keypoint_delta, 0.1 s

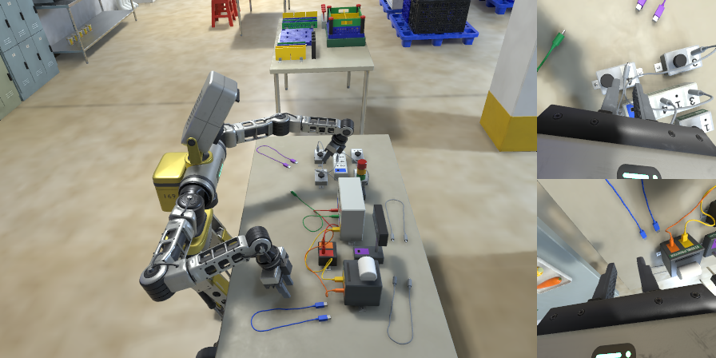R -9 970 748, 33 94 -3, 24 -5 97, 34. L 201 1081 1573, -38 89 24, 53 0 85, 23. Base. Camera 1208, -4 60 80, 100 7 0

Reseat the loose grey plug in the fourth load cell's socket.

R500500500 L502517504498499501497498501 B500500500
